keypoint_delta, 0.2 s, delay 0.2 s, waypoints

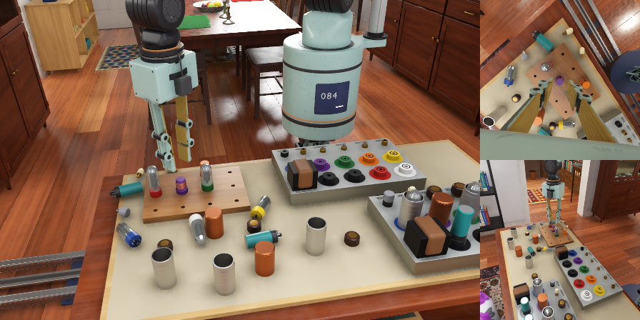R -167 486 836, 0 100 2, 60 -2 80, 40. Base. Camera 617, -2 52 86, 100 3 0

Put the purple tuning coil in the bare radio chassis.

R499504502500499495500501495 B500500500
